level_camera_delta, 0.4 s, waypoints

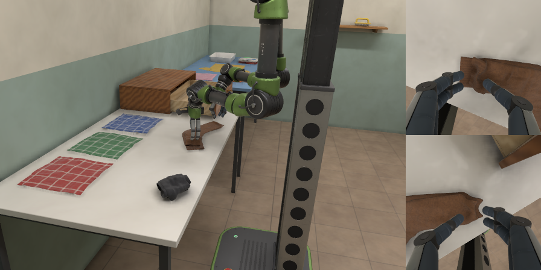R 99 582 1765, 0 100 0, 73 0 69, 33, tips 0 -26 146, 12 24 146, -12 25 147. L -25 579 1456, -1 100 0, -18 -1 98, 34, tips 0 26 146, 12 -25 147, -12 -25 146. Base. Camera 642, 1 37 93, 100 -3 0

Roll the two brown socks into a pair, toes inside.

R501500500500500500499t500500500i500500500m500500500 L494478483500500500501t500501500i500500500m500500500 B500500500
